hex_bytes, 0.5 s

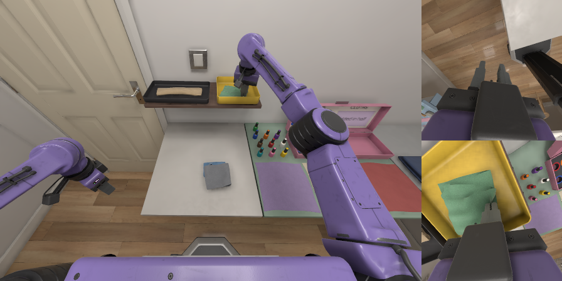R 155 358 591, 10 96 28, 94 0 -33, 2. L -380 501 198, -1 100 0, 87 0 -50, 30. Base. Head 0 50. Camera 684, 0 77 64, 100 0 0

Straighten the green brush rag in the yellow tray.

8A98037F48438E471EF64800800800800800800AF8800800800800800
